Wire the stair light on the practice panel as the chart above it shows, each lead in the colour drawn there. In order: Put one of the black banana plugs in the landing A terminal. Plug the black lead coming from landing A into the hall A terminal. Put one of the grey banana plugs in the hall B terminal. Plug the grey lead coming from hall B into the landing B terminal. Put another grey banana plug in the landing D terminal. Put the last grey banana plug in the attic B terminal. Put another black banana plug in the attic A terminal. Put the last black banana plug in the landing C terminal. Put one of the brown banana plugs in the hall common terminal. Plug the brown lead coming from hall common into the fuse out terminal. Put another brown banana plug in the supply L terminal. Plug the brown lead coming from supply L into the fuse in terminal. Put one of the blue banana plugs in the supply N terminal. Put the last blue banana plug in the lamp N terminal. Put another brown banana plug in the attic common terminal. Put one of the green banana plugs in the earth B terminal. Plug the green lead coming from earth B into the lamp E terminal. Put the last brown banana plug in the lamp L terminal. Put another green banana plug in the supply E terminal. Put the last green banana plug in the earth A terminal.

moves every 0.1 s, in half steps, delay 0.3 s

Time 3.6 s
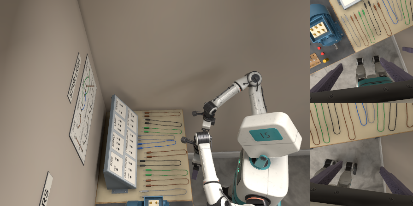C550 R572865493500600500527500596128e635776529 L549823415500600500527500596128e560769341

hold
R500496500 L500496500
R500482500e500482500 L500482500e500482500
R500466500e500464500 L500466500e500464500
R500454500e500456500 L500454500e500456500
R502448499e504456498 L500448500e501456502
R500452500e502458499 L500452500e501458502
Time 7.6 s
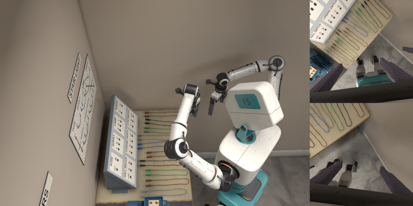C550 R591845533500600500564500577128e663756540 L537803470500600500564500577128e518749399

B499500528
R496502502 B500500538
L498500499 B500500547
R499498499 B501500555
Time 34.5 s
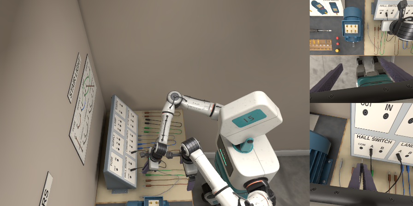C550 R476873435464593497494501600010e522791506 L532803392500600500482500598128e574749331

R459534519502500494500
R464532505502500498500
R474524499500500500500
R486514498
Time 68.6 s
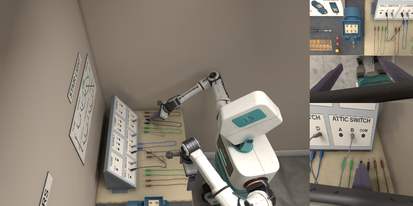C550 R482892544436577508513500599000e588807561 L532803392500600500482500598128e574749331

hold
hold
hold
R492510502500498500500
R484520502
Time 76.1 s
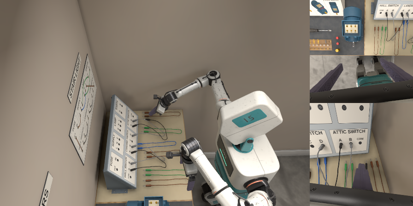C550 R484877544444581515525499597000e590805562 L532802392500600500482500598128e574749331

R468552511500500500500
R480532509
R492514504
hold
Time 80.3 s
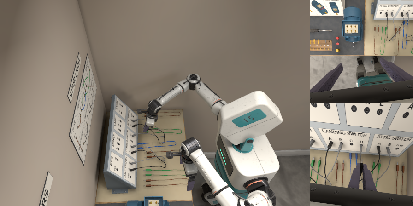C550 R474871503475597502501498600010e550801548 L532803392500600500482500598128e574749331

R464532493498498498500
R474524499e481504479
R486512500
hold
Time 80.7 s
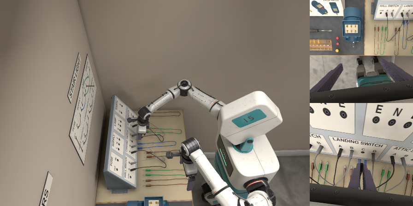C550 R465877493483598499497500600010e538802536 L532803392500600500482500598128e574749331

hold
hold
R498502500
R494504500
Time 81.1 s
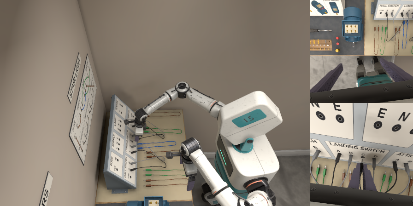C550 R461880493483598499496500600010e535803534 L532803392500600500482500598128e574750331

R488508500
R484510500
R480512499
R480514499
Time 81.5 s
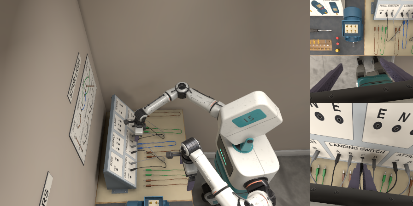C550 R460881493483598499496500600010e535803533 L532803392500600500482500598128e574750331

R476514499500500504500
R476516499500500506500
R478514501500500506500
hold
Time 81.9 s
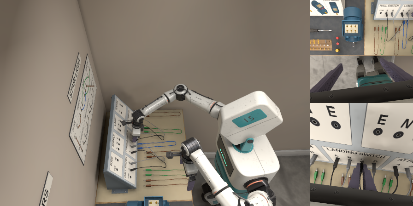C550 R457883493483599499496500600010e533804530 L532802392500600500482500598128e574749331

hold
R494506500500500504500
R502500500500500500500
R502498500
R502498500500500500514
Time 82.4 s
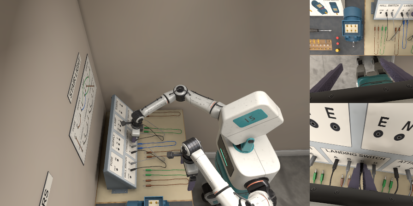C550 R456883492482598499496500600010e532805529 L533802392500600500482500598128e574749331

hold
hold
hold
hold
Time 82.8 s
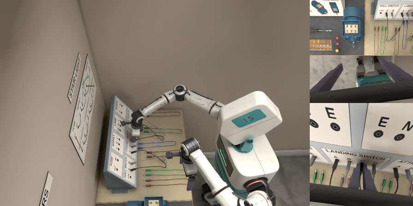C550 R456883492482598500496500600010e532805530 L532803392500600500482500598128e574750331

R500500500
R502498500
R510486500
R518472499
R530460491498500502500
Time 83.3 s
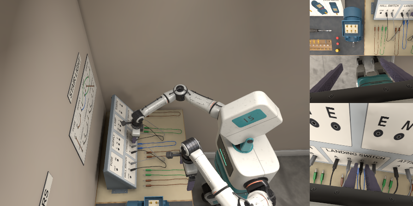C550 R456883493482598499496500600024e532805530 L532803392500600500482500598128e574749331

R541454479498500506476
R547466451498498516500e525478527
R550480425499498522500e519484519
R553490410499500526500
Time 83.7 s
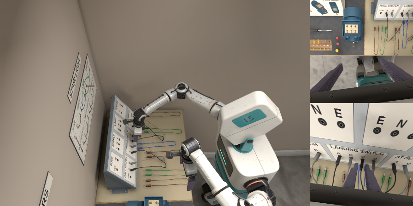C550 R460877492481598499496500600024e535803533 L532803392500600500482500598128e574750331

R553496402499498526500
R555506400499498524500
R555512402499498522500
R555518404497500520500
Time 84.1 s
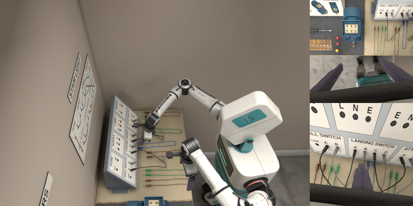C550 R471872477466594498496500600000e539800538 L532802392500600500482500598128e574750331

R555522404497500520500e452518433
R553526406499498520500e450522417 Le500500498
R549528411499498518500e453530411
R534534425498500514500
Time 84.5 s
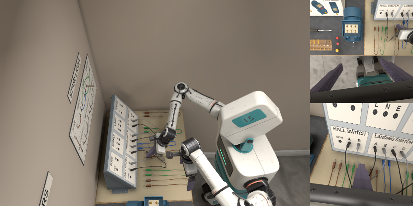C550 R485875453448585497494500600000e530804526 L532803392500600500482500598128e574750331

R510542444498500510500
R483556468498500506500
R466564487500500502520
R466552497e500518494
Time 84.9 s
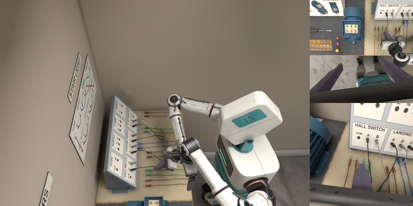C550 R493880436438578496494500600000e522809511 L532803392500600500482500598128e574750331

R476534501
R488516500
hold
hold
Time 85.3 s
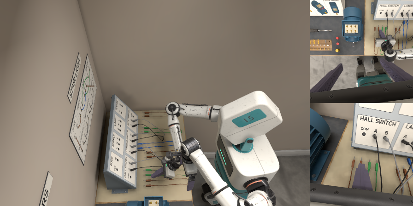C550 R487893432436577496494500600000e521817505 L532803392500600500482500598128e574750331

hold
hold
R492508498
R482520499
R478532499
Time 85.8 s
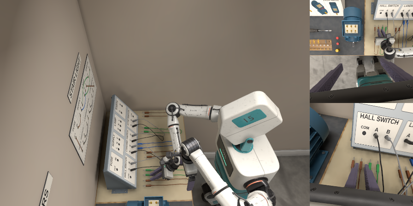C550 R486895432436577496494500600020e521817505 L532803392500600500482500598128e574750331

R478536499
R484534498
R490526498
R496514500
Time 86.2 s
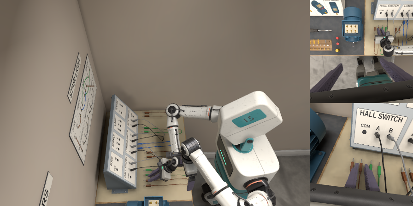C550 R483900432436577496494500600020e522819504 L532803392500600500482500598128e574750331

R500504500
hold
R500500500500498500480
Re498492500
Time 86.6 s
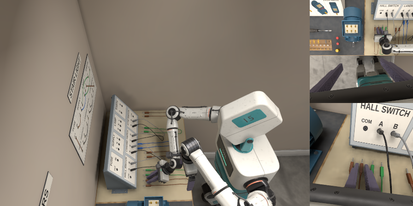C550 R481904431436577496494500600020e522822503 L532803392500600500482500598128e574750331

hold
hold
hold
hold
hold
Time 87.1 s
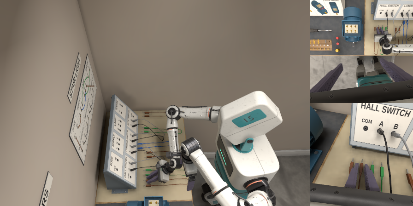C550 R481904431436577496493500600019e522821503 L532803392500600500482500598128e574750331

hold
R502486500
R502470500
R498450500500502492500
R492436498501502482500
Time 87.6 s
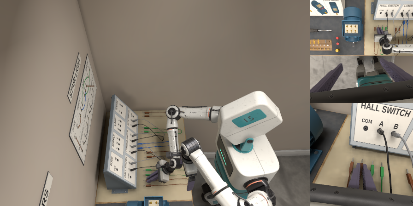C550 R481903431436577496493500600010e522821503 L532803392500600500482500598128e574750331

R480434495503502470500e492442502
R468438495503502460500e492440492
R462440491501502456500
R462444489501502456500
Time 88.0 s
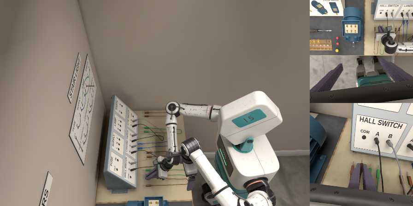C550 R480893431444583497494500600010e521815505 L532803392500600500482500598128e574750331

R460462489501502464500
R458482491501502474500
R462500497502500484500
R470508501500500494500
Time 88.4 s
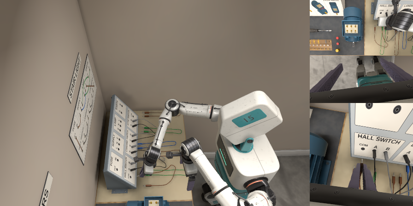C550 R471880429473596499495500600010e519805500 L532803392500600500482500598128e574749331

hold
R496502500
hold
hold
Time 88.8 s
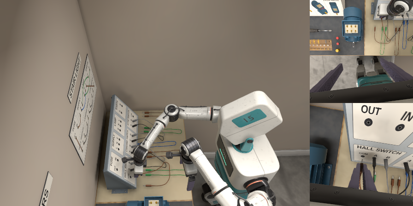C550 R464880428483599499496500600010e518806491 L532803392500600500482500598128e574749331

hold
R496504500500500498500
R492506500
R488508500500500498500
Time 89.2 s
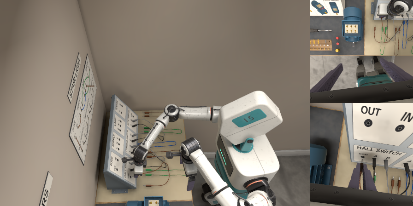C550 R464880428483598499496500600010e518806491 L532803392500600500482500598128e574749331

R484510500
R482510499
R478514501
R476516499500500504500
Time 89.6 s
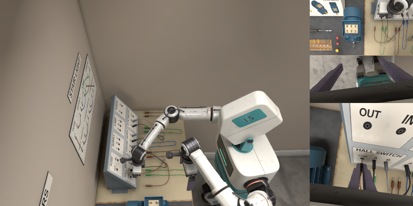C550 R461881429484599499496500600010e518807489 L532803392500600500482500598128e574749331

R478516499500500506500
R482512501500500506500
hold
R486510500
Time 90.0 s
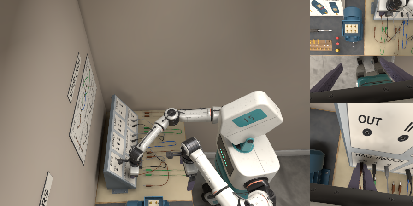C550 R458883428483599499496500600010e518808486 L532802392500600500482500598128e574749331

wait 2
R494504500498500502500
R502500500498500498500
R504498500
R504498500500500500514
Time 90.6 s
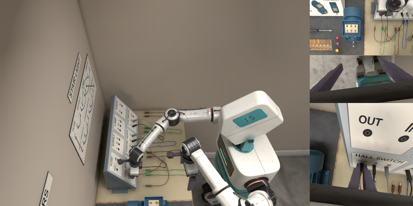C550 R458883428483599500496500600010e518809485 L533802392500600500482500598128e574749331

hold
hold
hold
R502498500
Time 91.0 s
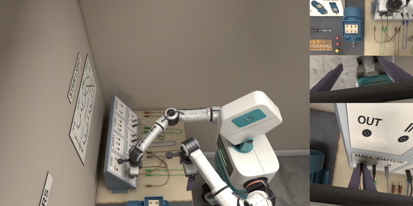C550 R458883428483599499496501600010e518808486 L532803392500600500482500598128e574750331

R508488502
R520472501e498476516
R540456499500500504500
R558452496500500510476
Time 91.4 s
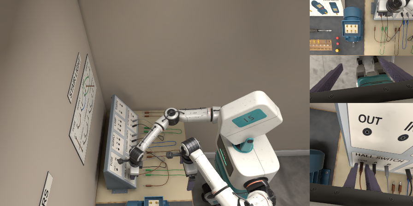C550 R458883428484599499496500600024e518808486 L532802392500600500482500598128e574749331

R574464494501502520500
R584478490499502526500
R592486485499502530500
R598488483501502534500e502480506
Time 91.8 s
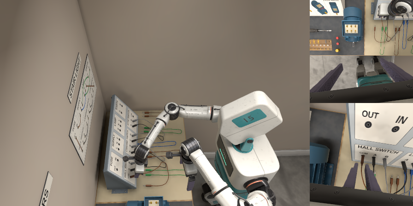C550 R467875428480598499496500600024e518802493 L532803392500600500482500598128e574749331

R590502485501502534500
R570518488499502532500
R538546491499502528500
R504572494501502522500
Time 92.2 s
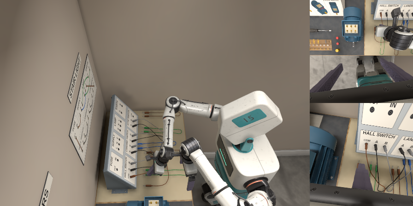C550 R486871425457590499498500600000e519798500 L532803392500600500482500598128e574750331

R478582495500502514500e497548472
R460580497500502506520e500538486
R460564499
R472544501
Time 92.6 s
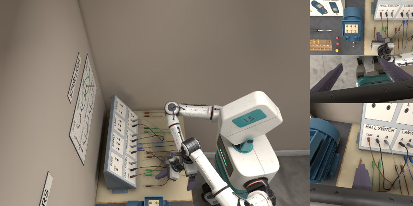C550 R495882423437578500499500600000e518807491 L532802392500600500482500598128e574749331

R484522500
hold
hold
hold
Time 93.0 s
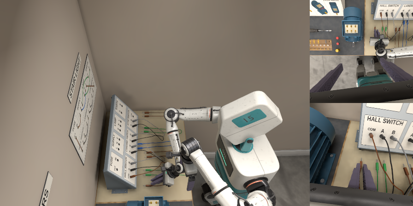C550 R488894423436577500500500600020e518812490 L532803392500600500482500598128e574750331

hold
R492510500
R484520500
R478530501
R476536499
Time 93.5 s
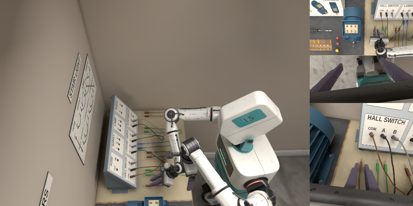C550 R487895423436577500500500600020e518813491 L532803392500600500482500598128e574750331

R484534498
R492526498e502512494
R498514500e500502496
R500506500
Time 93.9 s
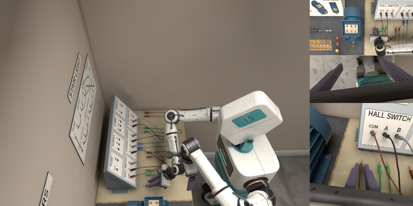C550 R482902423436577500500500600020e519817490 L532803392500600500482500598128e574750331

hold
R500500500500500500480
hold
hold
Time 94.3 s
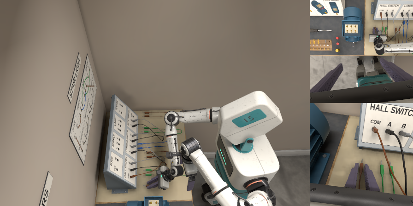C550 R481905423436577500500500600020e519818489 L532803392500600500482500598128e574750331

hold
hold
hold
hold
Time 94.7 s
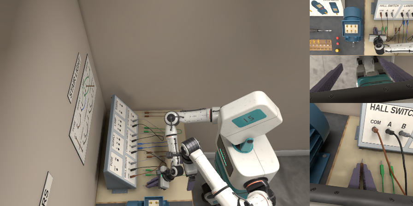C550 R481905423436577500500500600010e519818489 L532803392500600500482500598128e574750331

hold
R504484500
R514464502
R532444501
R546430501498500500500e496462510
R540424501496502496500e496452516
R518424503494502490500
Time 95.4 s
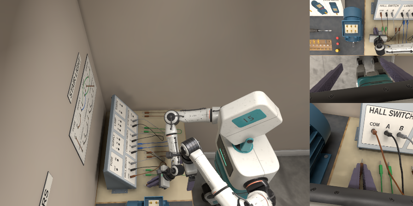C550 R483901423436577500500500600010e519816490 L532803392500600500482500598128e574750331

R480426505489502482500
R446426506483504476500
R428426508481504475500
R422426508479504473500
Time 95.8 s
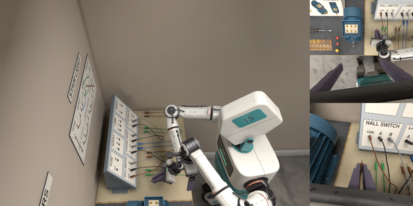C550 R490885423438579498500503600010e518807494 L532803392500600500482500598128e574750331

R420426506477504473500e511476532
R422428506477504475500e504480510
R422430508479504475500e500484494
R422434508479502475500
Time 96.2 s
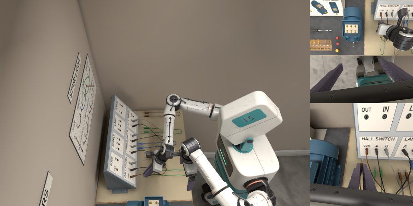C550 R476868425455588488505516599010e521799506 L532803392500600500482500598128e574750331

R426452506483502478500
R434478502488502484500
R448498501492502492500
R464508501496502496500
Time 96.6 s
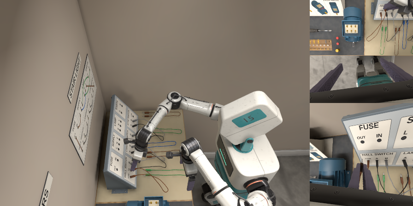C550 R457851427475593472513532594010e520796502 L532803392500600500482500598128e574750331

R480508503
hold
hold
hold
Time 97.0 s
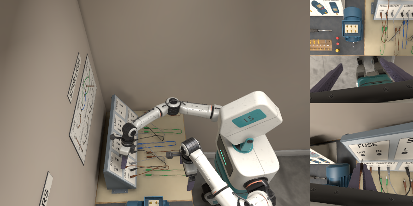C550 R448850427481593467516536592010e519797495 L532803392500600500482500598128e574750331

hold
R496500500
R492502500
R486508500
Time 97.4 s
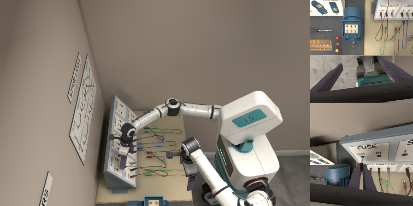C550 R447851427481593468516536592010e518797495 L532803392500600500482500598128e574750331

R482510501
R480512499
R478512499
R474516499500502506500
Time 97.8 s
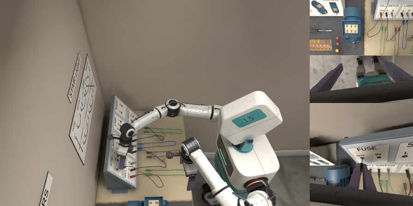C550 R445852427481593468517535592010e518798493 L532803392500600500482500598128e574750331

R472518499500502510500
R476516501
R476514501
hold
